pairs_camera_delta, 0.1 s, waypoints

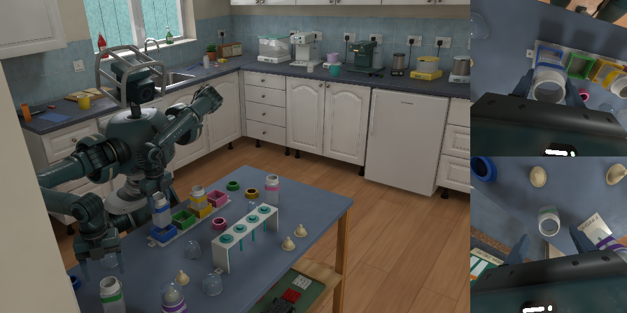R -356 316 1065, 7 90 42, 96 -17 21, 78. L -267 177 1386, 7 90 42, 64 -36 67, 55. Base. Camera 867, -6 -90 -42

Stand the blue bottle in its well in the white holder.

R: position x=+0 y=+5 z=+2 rotation rx=-0.3 ry=-0.5 rz=-0.2 | L: position x=+0 y=+5 z=+2 rotation rx=-0.1 ry=-0.2 rz=+0.0 grip=-3 | base forward=+0 left=+0 turn_left=+0.0
